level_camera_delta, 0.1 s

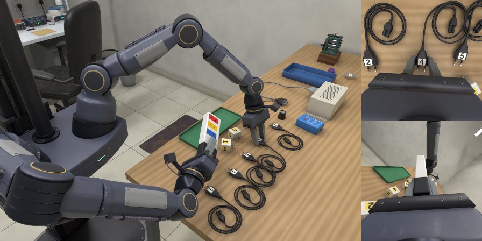R 78 529 612, 38 -7 92, 60 -74 -30, 28. L 305 684 817, 22 94 -25, -76 0 -66, 34. Camera 701, -1 58 81, 100 1 0

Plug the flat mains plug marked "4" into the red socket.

R500500500500500500472 L508460520500500500466
